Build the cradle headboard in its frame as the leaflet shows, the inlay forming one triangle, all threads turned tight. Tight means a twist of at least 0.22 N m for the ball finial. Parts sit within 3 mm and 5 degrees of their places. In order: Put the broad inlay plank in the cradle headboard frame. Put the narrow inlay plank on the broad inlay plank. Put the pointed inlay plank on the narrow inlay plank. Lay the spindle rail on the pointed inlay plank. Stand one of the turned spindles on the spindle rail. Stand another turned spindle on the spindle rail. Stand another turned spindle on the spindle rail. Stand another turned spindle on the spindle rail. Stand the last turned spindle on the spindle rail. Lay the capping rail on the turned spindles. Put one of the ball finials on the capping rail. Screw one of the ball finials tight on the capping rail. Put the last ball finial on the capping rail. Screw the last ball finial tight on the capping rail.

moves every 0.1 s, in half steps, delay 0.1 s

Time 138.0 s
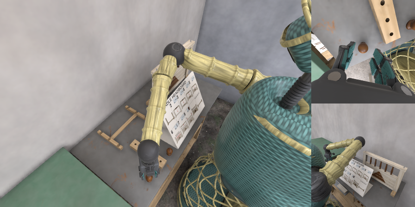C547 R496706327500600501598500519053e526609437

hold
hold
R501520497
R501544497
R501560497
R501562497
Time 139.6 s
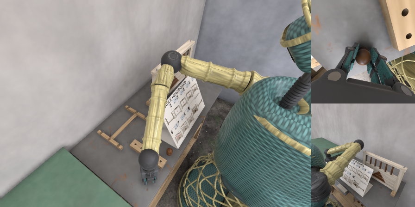C547 R496723326500600501598500519033e523619434

R500500500500500500490
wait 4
R500486500
R499468503
R499450520500496500500
R495438539500490500500
R492430560500484500500
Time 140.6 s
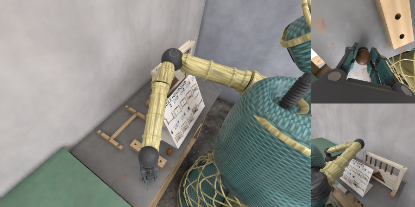C547 R496715329500600501598500522033e526613439

R492428578500482500500
R492430585502480499500
R491432588501480497500
R492434585501480497500
R493434587502480499500e551478572
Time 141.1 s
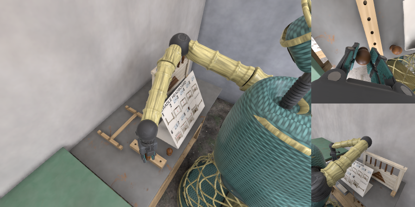C547 R493696351500600500592500539033e538603460

R494432588500480500500
R494432588500480500500
R496434587502480499500
R498436586502478499500
R497434589502478499500
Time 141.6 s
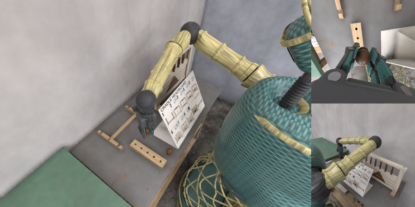C547 R492678374500600500583500556033e554597478

R500434589502480499500
R501434588502480499500
R504434589502480499500
R507436589502480499500
R510436590500480500500
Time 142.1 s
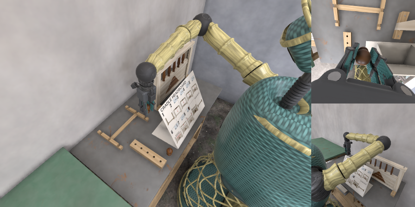C547 R492660399500600500570500571033e571592492

R513440590500480500500e564496541
R515442591502480499500e563500540
R518442591502480499500
R518444591502480499500
R522448594502480499500
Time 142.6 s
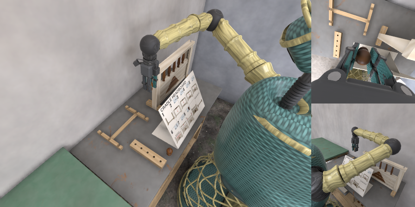C547 R496643424500600500555501583033e590591503

R526454593502480499500
R529462594500480500500
R529472589500480500500
R521494568502486499500e542520523
R513512542502492499500
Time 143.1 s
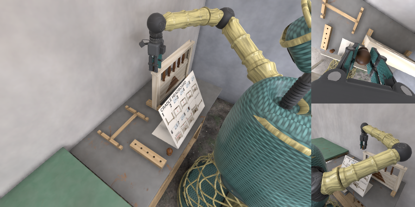C547 R503633449499600499539501592033e606594511

R505516518502496499500
hold
hold
hold
hold
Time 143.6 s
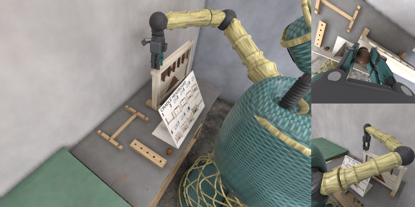C547 R505635453500600500536500593033e608596512

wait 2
R502504499
R502510499
R500510500
R500508500
R499508498
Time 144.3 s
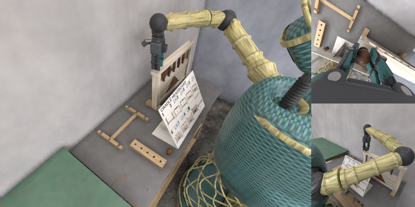C547 R505637453500600500536500593033e608596513

R499510498
R500510500
R500508500
hold
hold
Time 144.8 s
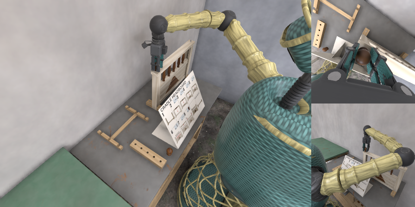C547 R505639453500600500536500593033e608597513

R497504499500542500500
R497504499500586500500
R498504501500602500500
R498504501500602500500e507476493
R498504501500602500500
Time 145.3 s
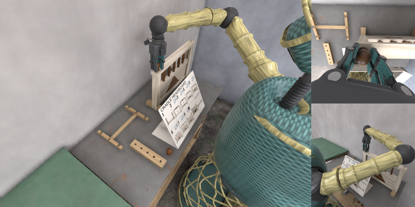C547 R505639452500600500587500549033e610591511

R498504501500604500500
R499504503500606500500
R499504503500608500500e506472491
R501504502500608500500
R501504502500610500500
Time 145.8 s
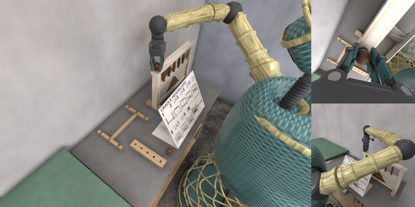C547 R504639452500600500588500453033e611583508

R501504502500608500500
R502504503500608500500
R504504502500608500500e509468484
R504504502502610499500
R504504502500610500500
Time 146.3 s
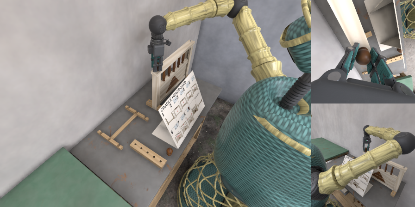C547 R504639453500600500506500400033e613573504

R506504501500608500500
R504504499502610499500
R504504499501608497500e503462476
R504504499501608497500
R504504499502608499500
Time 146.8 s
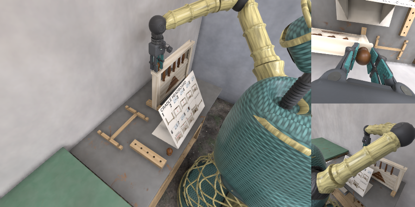C547 R504639453500600499419500442033e615562497

R503504498502608499500
R503504498502608499500
R503504498502608499500
R503504498501608497500
R502504496501608497500e496452452
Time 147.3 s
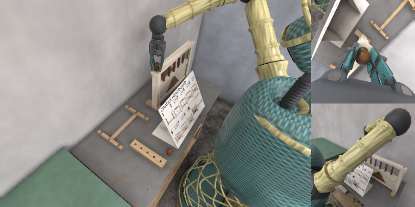C547 R505639453499600499404500530033e616551489

R502502496502606499500
R501502497502576499500
R501502497501532497500
hold
R501502497500502500500
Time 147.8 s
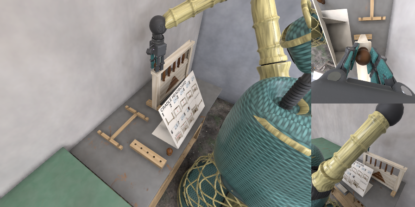C547 R505639453500600500441500581033e616541478

hold
R501502497499500498515
R501502497500496500500
R501500497500490500500
R499498498500460500500
R499498498500420500500
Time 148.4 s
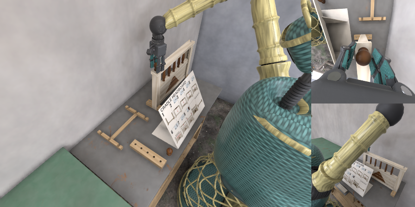C547 R505639453500600500436500577048e616542480

R500500500500400500500
R500500500499394498500
R500500500499394498500e497556550
R500502500500394500500
R500502500500394500500
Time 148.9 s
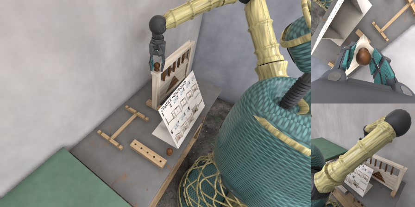C547 R505639453501600500400500492048e616556493

R499500498500396500500
R499500498500396500500
R500500500500396500500e495548532
R500500500500394500500
R500502500500394500500
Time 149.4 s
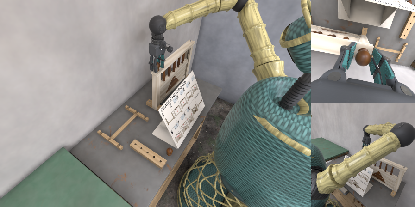C547 R505639453500600500453500412048e614568502

R501502497499396498500
R501500497499396498500
R500500500500394500500e492540520
R498500501500394500500
R499500498500396500500
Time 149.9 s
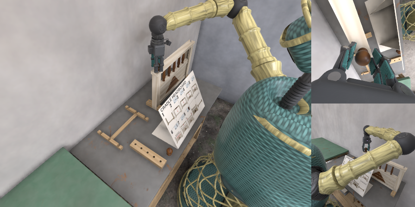C547 R505639453501600500549500413048e612579507

R499500498500396500500
R501500497500394500500e490538514
R500500500500394500500
R500502500500396500500
R499500498500396500500
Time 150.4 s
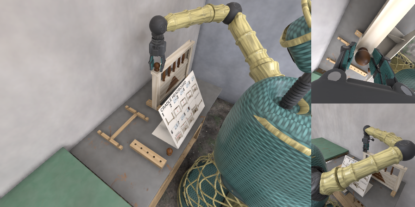C547 R505639453500600500600500494048e610588510

R499500498502394499500e489534509
R500500500502396499500
R500500500500396500500
R500498500500396500460
R501500497499422498460e493526507
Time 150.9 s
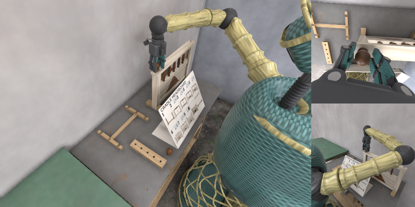C547 R505639453499600500560500580048e609596513

R499502498499460498460
R500502500502516499490
R500502500502570499490
R500502500500596500490
R501502502500604500500e507474493
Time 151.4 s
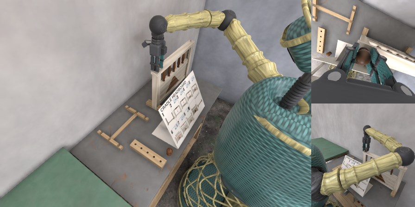C547 R505639452500600500565500576033e609594512

R501502502500604500500
R501502502500604500500
R501502502502604499500
R501502502502606499500e508470490
R503502501500606500500
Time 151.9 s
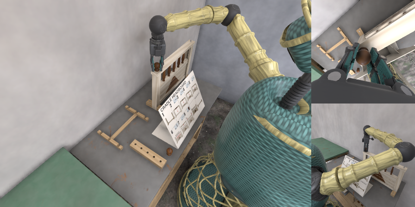C547 R504639452500600500599500489033e611586510

R503502501500608500500
R503502501500608500500
R503502501500608500500e507468486
R503502501499608498500
R504502499499608498500
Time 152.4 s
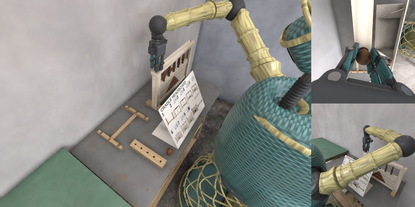C547 R504639453500600500543500410033e613577506

R504502499500608500500
R504502499500608500500e507462481
R503502498500608500500
R503502498499608498500
R503502498499608498500
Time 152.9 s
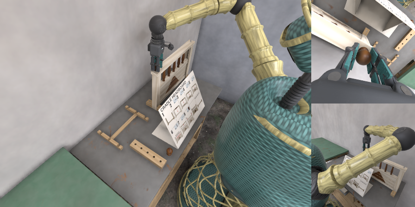C547 R504639453500600500447500415033e614566500

R503502498502610499500
R503502498502610499500e504456466
R502502496502608499500
R501502497500606500500
R501502497500610500500
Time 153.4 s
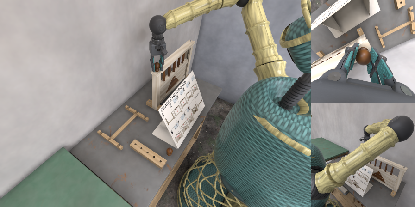C547 R505639453500600499400500501033e616553491

R501502497501608497500
R501502497501608497500
R501502497502586499500e495460457
R499502498502544499500
R499502498500512500500
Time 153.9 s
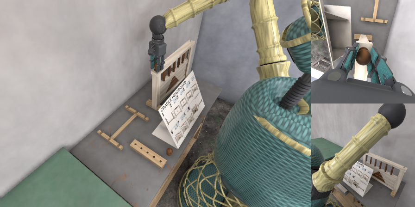C547 R505639453500600500438500579033e615542480

R499502498500502500500
hold
R499502498500498500515
R499502498500492500500
R499502498500470500500
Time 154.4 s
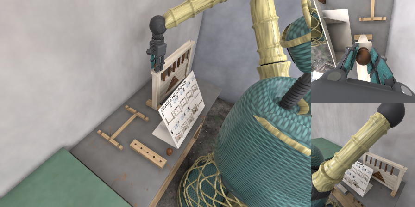C547 R505639453500600500440500580034e616542480

R500498500500432500500
R501500502500406500500
R501500502500398500500
R499500498500398500500
R499500498500398500500
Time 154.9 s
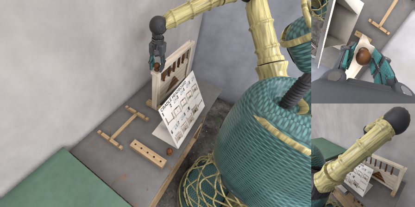C547 R505639453500600500402500518048e616553491

R500500500500396500500e496552541
R500500500500396500500
R500502500500396500500
R499500498500398500500
R499500498500398500500
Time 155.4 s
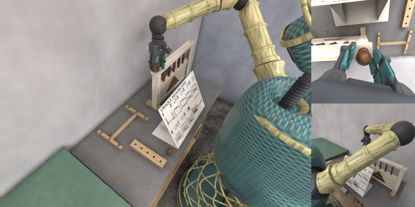C547 R505639453500600500424500435048e615564498

R499500498500398500500e493544526
R501502497499396498500
R500502500499396498500
R500500500500396500500
R500500500500396500500
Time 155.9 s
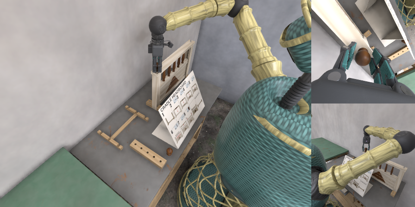C547 R505639453501600500521500402048e613576506

R499500498500396500500e492538517
R499500498500396500500
R500500500500398500500
R500500500500398500500
R501500497500398500500e492536513
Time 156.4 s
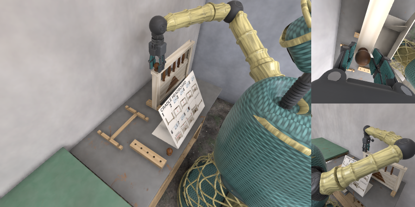C547 R505639453500600500593500463048e611585510

R499500498500396500500
R500502500500396500500
R500500500502396499500
R499500498502396499500e489532509
R499500498500398500500
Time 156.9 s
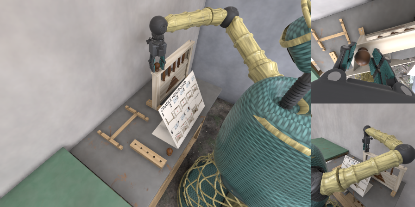C547 R505639453500600500582500557048e609594512

R500502500500414500460
R502500499500450500460
R501500497500500500460
R500500500500554500467
R500500500500590500500e503480493
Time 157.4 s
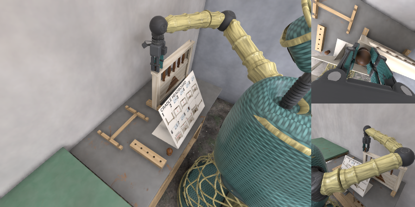C547 R505639453500600500553500585032e609596513

R500500500502602499500
R500500500500604500500
R500500500500602500500
R500500500500602500500
R502500499500604500500e508472490
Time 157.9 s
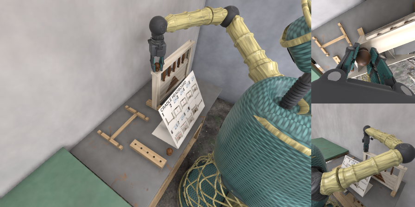C547 R505639453500600500599500517031e610590511

R502500499500606500500
R502500499500606500500
R502500499500606500500
R502500499500608500500e505468487
R502500499500608500500
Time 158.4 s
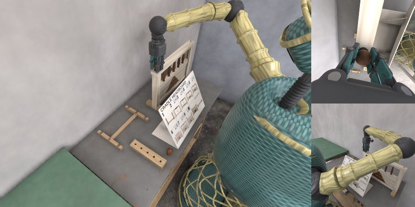C547 R504639453500600500559500419031e612579507

R502500499500606500500
R502500499500606500500
R502500499499608498500
R502500499499606498500e505462479
R502500499502606499500
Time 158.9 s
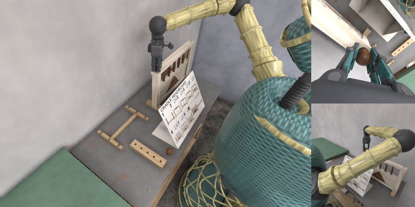C547 R504640453500600499462500407031e614568502

R502500499502608499500
R502500499500608500500
R502500499500608500500e506458469
R502500499502606499500
R502500499502608499500
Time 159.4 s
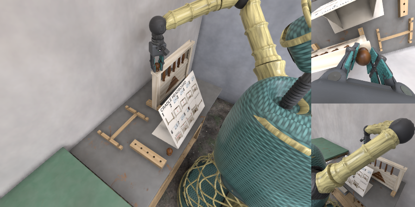C547 R505640453500600499401500483031e615557493

R502500499502608499500
R502500499502606499500
R502500499502606499500e498452453
R502500499502598499500
R502498499500556500500
